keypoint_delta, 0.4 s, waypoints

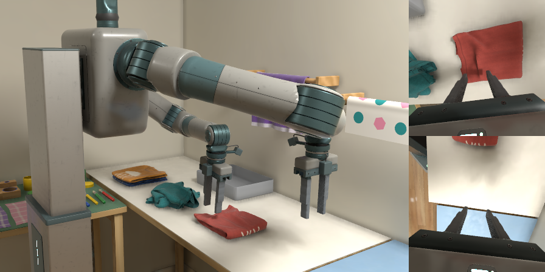R 319 479 1254, 0 100 0, 83 0 55, 56. L 32 560 1518, -6 99 9, 55 10 -83, 57. Base. Camera 631, 0 20 98, 100 -1 0

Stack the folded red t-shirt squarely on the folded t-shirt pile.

R500500500 L551495457490500517502498499 B500500500
